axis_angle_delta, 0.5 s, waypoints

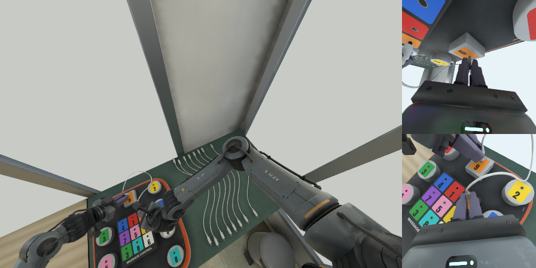R 404 182 949, 47 52 -71, 74 -67 0, 10. L 513 247 944, 40 -51 -76, 79 62 0, 11. Base. Camera 224 -33 1671, 51 -27 -82, -46 -89 0

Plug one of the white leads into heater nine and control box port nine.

right position: -0.2 -0.2 -1.2; rotation: -0.89 0.46 0.01 0.7; gripper: 0.0
left position: -0.3 0.0 -1.4; rotation: 0.78 0.60 0.20 0.5; gripper: 0.0
base: 0.0 0.0 0.0
